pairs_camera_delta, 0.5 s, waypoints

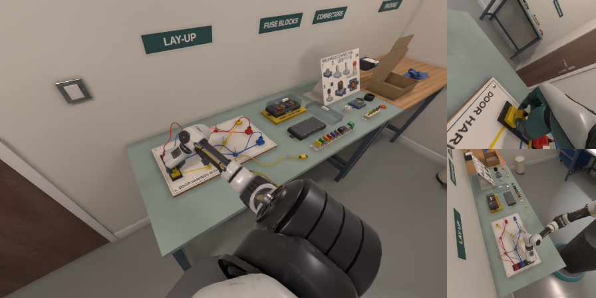R -214 93 792, -21 52 83, -84 33 -43, 5, tips 12 34 123, 15 62 125, 6 45 62, -10 43 56, -22 42 50. Base. Head -52 45. Camera 680, 0 -70 -71

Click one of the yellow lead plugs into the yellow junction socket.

position x=+5 y=+11 z=+11 rotation rx=-0.6 ry=+0.7 rz=-0.7 grip=-5 thumb thumb_x=+7 thumb_y=+32 thumb_z=-15 index index_x=+7 index_y=-36 index_z=-19 middle middle_x=+0 middle_y=+0 middle_z=+0 ring ring_x=+0 ring_y=+0 ring_z=+0 little little_x=+0 little_y=+0 little_z=+0 | base forward=+0 left=+0 turn_left=+0.0 | head pan=+0.2 tilt=+0.0
